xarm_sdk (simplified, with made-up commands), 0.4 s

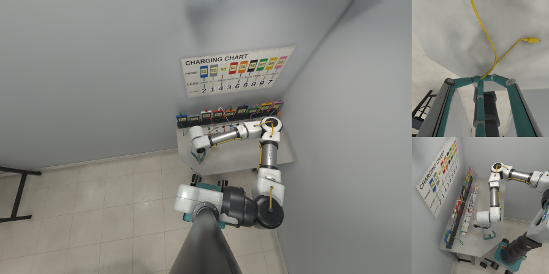R 250 96 48, -25 -7 -96, -23 -96 13, 0, tips 0 -4 201, 6 5 201, -4 3 201. Base. Camera 38 7 1078, 35 7 -93, 20 -98 0
arm.set_servo_cartesian([249.8, 96.1, 48.3, 172.4, 13.3, -15.3])
arm.set_gripper_position(0)
arm.move_thumb(0.0, -3.9, 201.1)
arm.move_index(6.2, 4.9, 201.1)
arm.move_middle(-4.3, 3.1, 201.3)
base.move(0.0, 0.0, 0.0)

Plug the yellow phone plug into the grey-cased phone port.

arm.set_servo_cartesian([242.8, 101.3, 32.2, 172.2, 13.9, -15.4])
arm.set_gripper_position(64)
arm.move_thumb(0.0, 11.7, 195.1)
arm.move_index(-10.0, -6.2, 193.7)
arm.move_middle(13.5, -7.4, 192.9)
base.move(-0.1, 0.0, 0.0)
